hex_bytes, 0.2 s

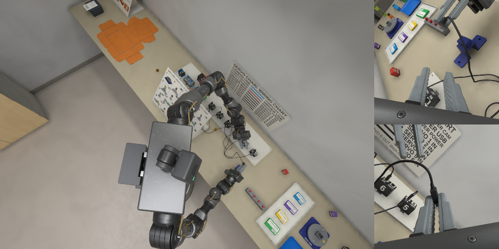R 471 1314 162, 73 0 68, 36 -85 -38, 8. L 482 1304 288, 34 56 -75, -73 66 17, 24. Base. Camera 2284, 6 94 32, 100 -6 0

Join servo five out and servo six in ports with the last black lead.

800800800800800800FFF8CE7D68288218C49B5C89800800800
